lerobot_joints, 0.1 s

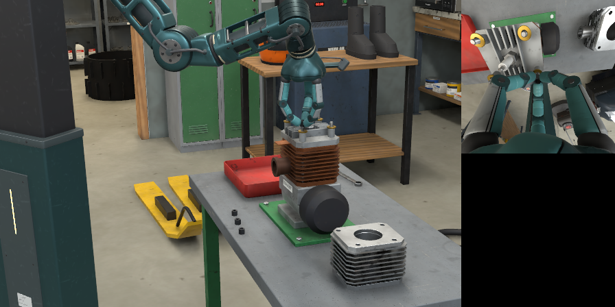R joints 72 33 79 41 -103 108, 297 -431 269, 0 0 -100, -97 -23 0, 9, tips 0 -14 151, 10 6 151, -11 7 151. Torso joints 828. Base. Camera -1030 -1163 664, 78 55 -30, 57 -82 -3
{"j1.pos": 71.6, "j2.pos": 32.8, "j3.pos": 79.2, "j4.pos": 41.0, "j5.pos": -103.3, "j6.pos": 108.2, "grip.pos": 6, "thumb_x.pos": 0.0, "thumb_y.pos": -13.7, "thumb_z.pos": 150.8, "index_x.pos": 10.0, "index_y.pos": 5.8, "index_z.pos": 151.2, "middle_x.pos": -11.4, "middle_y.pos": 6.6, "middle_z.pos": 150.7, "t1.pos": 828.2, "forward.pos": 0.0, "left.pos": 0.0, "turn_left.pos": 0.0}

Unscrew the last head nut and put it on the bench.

{"j1.pos": 71.7, "j2.pos": 32.9, "j3.pos": 80.4, "j4.pos": 41.2, "j5.pos": -104.4, "j6.pos": 109.1, "grip.pos": 0, "thumb_x.pos": 0.0, "thumb_y.pos": -10.0, "thumb_z.pos": 149.3, "index_x.pos": 1.8, "index_y.pos": 1.6, "index_z.pos": 147.0, "middle_x.pos": -4.4, "middle_y.pos": 2.6, "middle_z.pos": 146.6, "t1.pos": 828.2, "forward.pos": 0.0, "left.pos": 0.0, "turn_left.pos": 0.0}
